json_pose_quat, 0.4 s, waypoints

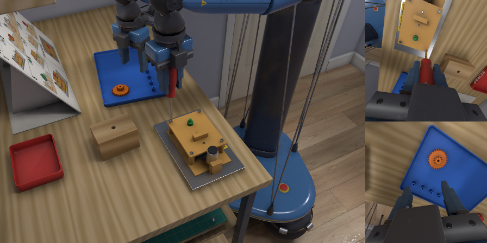R 300 -400 108, 0 0 -100, -24 -97 0, 60. L 451 -227 192, 0 0 -100, 82 -58 0, 27. Base. Camera 1045 14 723, -66 -23 -72, -34 94 0
{"right": {"position": [0.300, -0.400, 0.108], "rotation": [0.001, -0.993, 0.119, 0.001], "gripper": 0.060}, "left": {"position": [0.451, -0.227, 0.192], "rotation": [0.001, 0.888, 0.459, 0.001], "gripper": 0.027}, "base": [0.000, 0.000, 0.000]}

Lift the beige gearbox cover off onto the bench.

{"right": {"position": [0.300, -0.399, 0.109]}, "left": {"position": [0.477, -0.199, 0.192], "rotation": [0.002, 1.000, 0.028, 0.000], "gripper": 0.000}}
